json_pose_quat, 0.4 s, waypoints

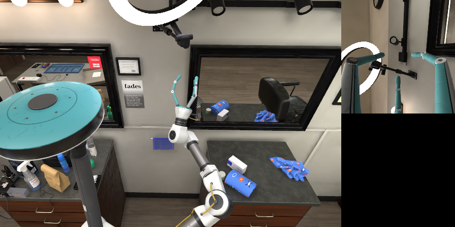R 697 -91 1661, 62 9 78, 47 76 -46, 91, tips 0 -52 199, 45 26 199, -45 26 199. Camera -166 -439 2164, 70 37 -61, 47 -88 0
{"arm": {"position": [0.697, -0.091, 1.661], "rotation": [0.889, -0.156, 0.295, -0.313], "gripper": 0.091, "thumb": [0.000, -0.052, 0.199], "index": [0.045, 0.026, 0.199], "middle": [-0.045, 0.026, 0.199]}}

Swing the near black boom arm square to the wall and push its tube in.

{"arm": {"position": [0.656, -0.098, 1.765], "rotation": [0.928, -0.165, 0.058, -0.328], "thumb": [0.000, -0.053, 0.199]}}
